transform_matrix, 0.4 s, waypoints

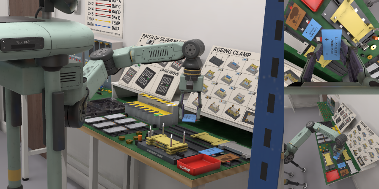R 692 -109 945, 1 0 -100, -63 78 -1, 47. Base. Camera -547 -1298 1424, 63 74 -23, 77 -64 4
matrix: -0.776 -0.630 0.009 0.692 -0.630 0.776 -0.004 -0.109 -0.005 -0.009 -1.000 0.945; gripper: 0.047
base: 0.000 0.000 0.000

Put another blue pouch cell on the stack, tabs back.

matrix: -0.182 -0.983 0.001 0.612 -0.983 0.182 -0.002 -0.090 0.002 -0.002 -1.000 0.958; gripper: 0.039
